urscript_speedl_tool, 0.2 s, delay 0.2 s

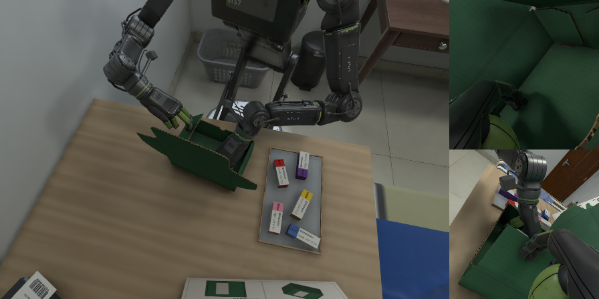R -136 662 438, 16 98 -8, 88 -18 -44, 62, tips 15 8 124, 24 85 125, 7 87 125, -10 40 66, -22 39 59. L 13 782 355, -1 100 -1, 73 1 68, 77, tips 14 2 124, 24 -90 126, 6 -90 125, -10 -41 64, -22 -39 58. Base. Camera 798, 2 89 46, 100 -2 0

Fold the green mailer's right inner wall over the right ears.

speedl(in_tool([0.003, 0.019, 0.079, 0.00, 0.00, 0.00]), a=5) # right
rq_move(90) # right
set_thumb([0.000, 0.000, 0.000]) # right
set_index([0.000, 0.000, 0.000]) # right
set_middle([0.000, 0.000, 0.000]) # right
set_ring([0.000, 0.000, 0.000]) # right
set_little([0.000, 0.000, 0.000]) # right
speedl(in_tool([0.000, 0.000, 0.000, 0.00, 0.00, 0.00]), a=5) # left
rq_move(91) # left
set_thumb([0.000, 0.000, 0.000]) # left
set_index([0.000, 0.000, 0.000]) # left
set_middle([0.000, 0.000, 0.000]) # left
set_ring([0.000, 0.000, 0.000]) # left
set_little([-0.001, -0.005, -0.006]) # left
set_base([0.000, 0.000, 0.00])
